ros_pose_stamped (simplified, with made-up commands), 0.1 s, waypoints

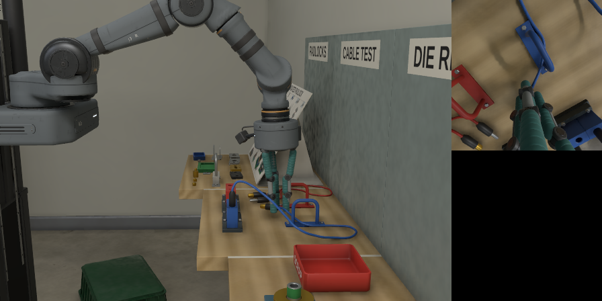R 631 -98 890, 5 -4 -100, 21 -98 5, 18. Camera 514 -1176 1252, 0 98 -21, 100 0 0
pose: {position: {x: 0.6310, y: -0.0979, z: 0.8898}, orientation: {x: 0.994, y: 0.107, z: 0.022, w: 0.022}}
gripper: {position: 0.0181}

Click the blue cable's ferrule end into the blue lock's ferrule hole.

pose: {position: {x: 0.6237, y: -0.0985, z: 0.9073}, orientation: {x: 0.992, y: 0.107, z: 0.032, w: 0.065}}
gripper: {position: 0.0002}
